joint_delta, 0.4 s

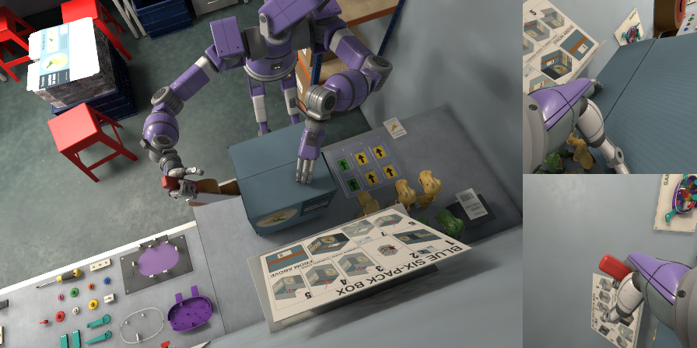R joints 91 66 -38 80 130 -22 69, 646 -370 1361, 43 77 47, 90 -37 -23, 16, tips 3 9 124, 20 40 66, 5 40 65, -10 45 68. L joints 125 18 -70 84 72 -84 39, 573 -33 1178, 1 0 -100, -90 45 -1, 96, tips 15 36 106, 21 -130 107, 4 -131 108, -12 -131 105. Torso joints 434. Base. Camera 931 -192 2097, -35 1 -94, 23 97 -8

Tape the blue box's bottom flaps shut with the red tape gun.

R603502414500433499593501t500501500i501502497m500502496r500503499 L493500496499500501500500t502499501i500500500m500504503r500500500 T502
